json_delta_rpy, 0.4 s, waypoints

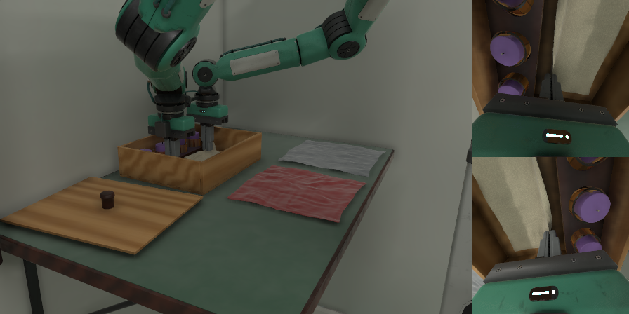R 607 -231 35, 0 0 -100, 99 10 0, 2. L 589 -64 35, 0 0 -100, -99 -10 0, 2. Base. Camera -95 666 371, 53 -79 -31, -83 -56 1

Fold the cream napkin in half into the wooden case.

{"right": {"position": {"x": 4.3, "y": 1.0, "z": -4.9}, "rotation": {"roll": -0.1, "pitch": -0.1, "yaw": 0.0}, "grip": 0.00}, "left": {"position": {"x": 4.8, "y": 0.0, "z": -5.4}, "rotation": {"roll": 0.1, "pitch": -0.1, "yaw": 0.0}, "grip": 0.00}, "base": {"forward": 0.1, "left": 0.2, "turn_left": 0.0}}
